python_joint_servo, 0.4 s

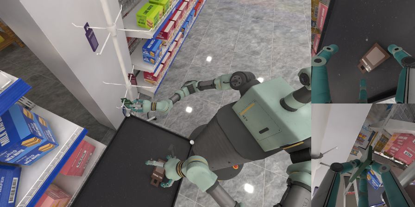R joints 22 38 -26 95 -19 -60 5, 656 -440 818, 90 -43 -6, 44 90 4, 5, tips 0 -16 147, 6 5 145, -6 5 146. L joints 99 25 -96 97 -127 73 -98, 613 17 923, 48 -29 -83, -83 -45 -33, 130, tips 0 73 146, 63 -37 147, -63 -36 146. Torso joints 253. Camera 652 76 1678, -17 -47 -87, -94 35 -1
right.servo_j([0.390, 0.662, -0.460, 1.656, -0.339, -1.039, 0.079])
right.gripper.move(0.005)
right.move_thumb(0.000, -0.016, 0.147)
right.move_index(0.006, 0.005, 0.145)
right.move_middle(-0.006, 0.005, 0.146)
left.servo_j([1.735, 0.429, -1.674, 1.699, -2.219, 1.275, -1.703])
left.gripper.move(0.130)
left.move_thumb(0.000, 0.073, 0.146)
left.move_index(0.063, -0.037, 0.147)
left.move_middle(-0.063, -0.036, 0.146)
torso.move(0.253)

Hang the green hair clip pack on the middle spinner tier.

right.servo_j([0.388, 0.588, -0.452, 1.489, -0.737, -0.954, 0.307])
right.gripper.move(0.000)
right.move_thumb(0.000, -0.004, 0.141)
right.move_index(-0.005, -0.002, 0.138)
right.move_middle(0.006, -0.004, 0.138)
left.gripper.move(0.131)
left.move_thumb(0.000, 0.074, 0.146)
left.move_middle(-0.063, -0.036, 0.147)
